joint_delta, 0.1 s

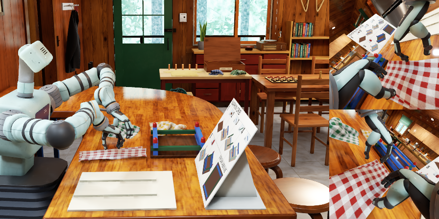R joints 87 64 -65 133 89 -78 92, 430 -59 1055, -8 15 -98, 89 47 0, 40, tips 12 13 104, 18 65 105, 3 66 106. L joints 107 64 -87 130 77 -63 98, 462 41 1068, 4 -17 -98, -89 44 -11, 41, tips 12 -12 105, 17 -66 106, 3 -66 105. Torso joints 258. Base. Camera 695 -1695 1626, -3 97 -24, 100 3 0

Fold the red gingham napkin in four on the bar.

R489494495501482502504501t500500500i500500500m500500500 L528491488512538450583501t501500500i500500500m500500500 B500500500
